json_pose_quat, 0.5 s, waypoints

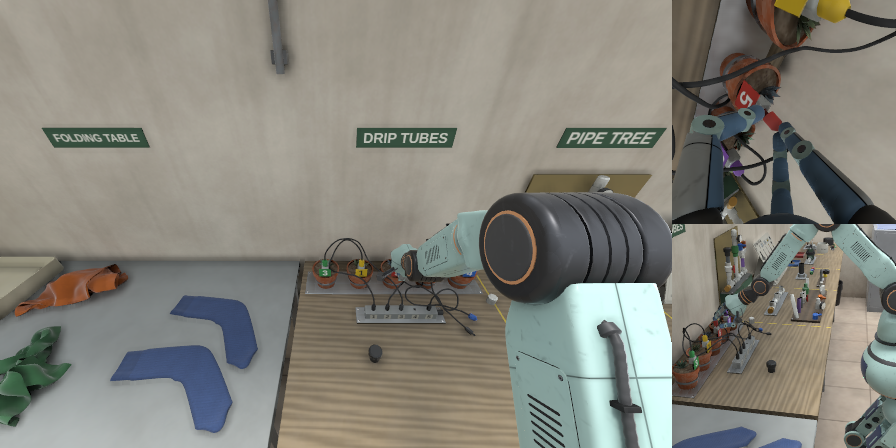R 667 4 985, 78 0 -62, 62 0 78, 26, tips 0 -34 147, -6 5 149, -21 6 150. Base. Camera 60 210 1550, 82 0 -57, 0 -100 0
{"arm": {"position": [0.667, 0.004, 0.985], "rotation": [0.307, 0.638, 0.637, 0.306], "gripper": 0.026, "thumb": [0.000, -0.034, 0.147], "index": [-0.006, 0.005, 0.149], "middle": [-0.021, 0.006, 0.150]}, "base": [0.000, 0.000, 0.000]}

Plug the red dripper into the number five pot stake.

{"arm": {"position": [0.668, 0.006, 0.985], "rotation": [0.193, 0.675, 0.686, 0.192], "gripper": 0.011, "thumb": [0.000, -0.035, 0.146], "index": [-0.016, 0.000, 0.144], "middle": [-0.005, 0.003, 0.144]}}
